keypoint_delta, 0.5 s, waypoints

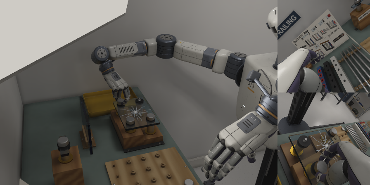R -80 670 1086, -1 100 -1, 77 0 -64, 27, tips 16 26 124, 24 68 125, 7 68 125, -10 43 56, -22 42 51. L 209 458 470, 0 100 0, 96 0 30, 96, tips 15 12 123, 21 -106 124, 4 -106 125, -13 -107 122, -28 -104 102. Base. Camera 1596, 0 50 87, 100 0 0

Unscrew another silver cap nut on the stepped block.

R500499498506500469498500536t500503499i499498499m500499499r500499500l500500500 L500500500500500500500500500 B500500500
